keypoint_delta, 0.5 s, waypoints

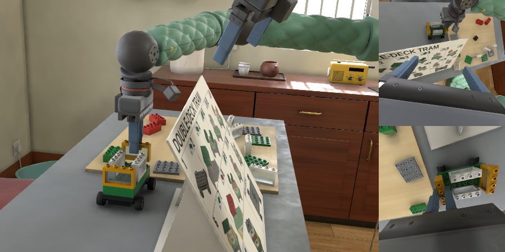R -101 344 927, 0 100 0, -17 0 -99, 14. L 87 92 750, -32 87 38, 54 -16 83, 110. Base. Camera 440, 2 30 95, 100 -5 0

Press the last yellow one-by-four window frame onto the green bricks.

R498508500497500486502500514 L500500500 B500500500
